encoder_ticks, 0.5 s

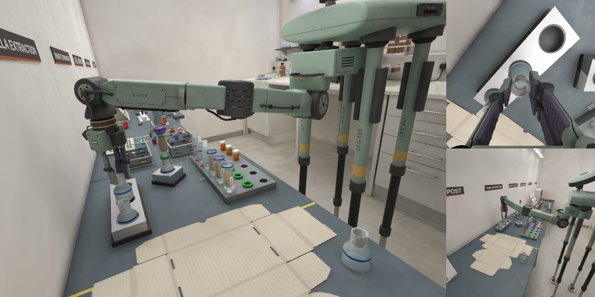R joints -22 102 91 50 80 97 17, 895 -40 909, 0 0 -100, -71 -70 0, 28. Torso joints 609. Base. Camera 831 650 1200, -34 -87 -36, -91 40 -8
1797,3211,3080,2615,2958,3154,2240,28,609,0,0,2048

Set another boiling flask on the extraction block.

1792,3199,3085,2627,2962,3142,2234,24,609,0,0,2048
